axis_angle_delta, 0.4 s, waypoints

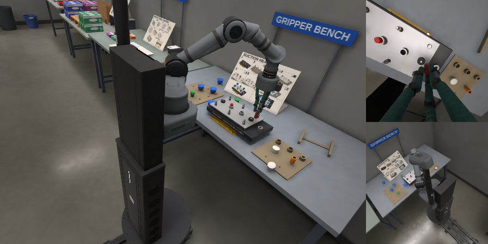R 532 -138 149, 2 -2 -100, 95 -32 3, 17. Base. Camera -408 -629 748, 53 61 -59, 79 -60 8

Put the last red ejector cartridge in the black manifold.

position: -0.1 8.8 1.1; rotation: 0.66 0.75 0.03 1.2; gripper: 0.9
base: 0.0 0.0 0.0
